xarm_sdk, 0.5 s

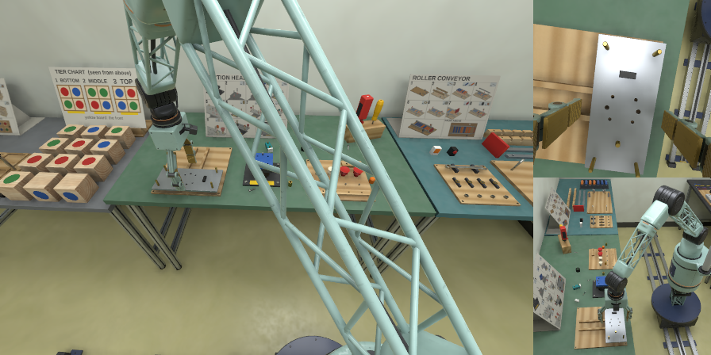R 664 563 53, 0 1 -100, -100 1 0, 141. Camera 60 214 674, 69 3 -72, 5 -100 0
arm.set_servo_cartesian([664.0, 563.5, 53.2, 180.0, 0.4, -90.3])
arm.set_gripper_position(682)

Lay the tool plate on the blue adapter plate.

arm.set_servo_cartesian([664.2, 562.8, 33.1, 180.0, 0.4, -90.3])
